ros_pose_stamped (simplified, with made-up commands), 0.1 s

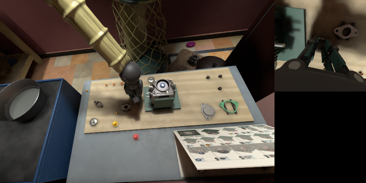R 524 -661 30, 0 1 -100, -82 -57 0, 20. Camera 785 -843 670, -39 29 -87, 74 67 -10
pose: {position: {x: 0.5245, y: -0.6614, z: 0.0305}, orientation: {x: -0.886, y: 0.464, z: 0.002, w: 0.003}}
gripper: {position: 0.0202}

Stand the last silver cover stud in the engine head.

pose: {position: {x: 0.5229, y: -0.6612, z: 0.0327}, orientation: {x: -0.890, y: 0.456, z: 0.003, w: -0.001}}
gripper: {position: 0.0155}
